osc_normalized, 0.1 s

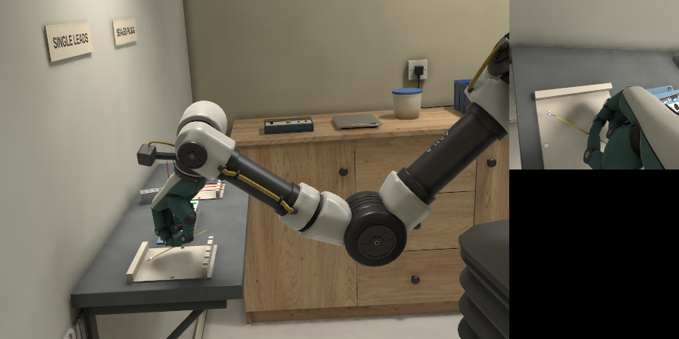R 577 -308 881, -10 22 -97, 66 -72 -23, 0, tips 18 40 106, 20 51 107, 6 45 65, -10 42 57, -22 41 52. Base. Camera 486 580 1267, -5 -96 -28, -99 8 -7

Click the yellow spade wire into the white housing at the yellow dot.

[-0.029, -0.041, 0.014, -0.015, -0.025, 0.277, 1.00, 0.000, 0.000, 0.000, 0.000, 0.000, 0.000, 0.000, 0.000, 0.000, 0.000, 0.000, 0.000, 0.000, 0.000, 0.000, 0.000, 0.000, 0.000]
